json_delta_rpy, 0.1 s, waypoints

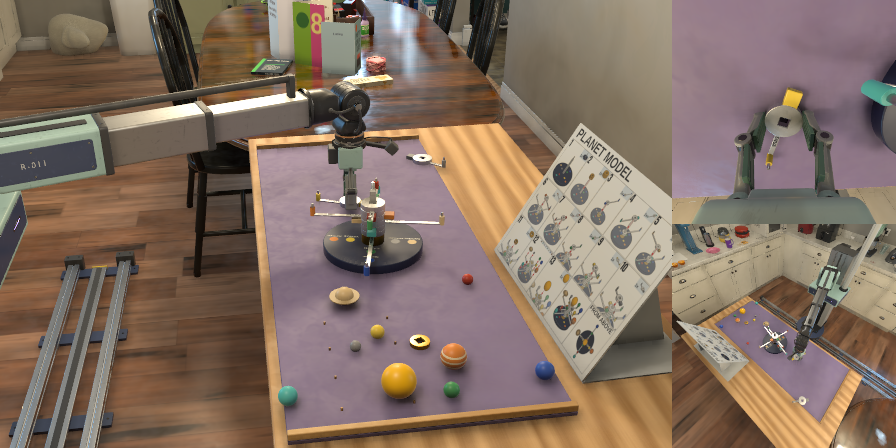R 838 241 23, 0 0 -100, -8 -100 0, 47. Camera 594 -1371 819, 12 88 -47, 99 -14 -2

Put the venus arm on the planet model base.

{"arm": {"position": {"x": 0.5, "y": -3.0, "z": 24.0}, "rotation": {"roll": -0.2, "pitch": -0.4, "yaw": 0.5}, "grip": 0.38}}
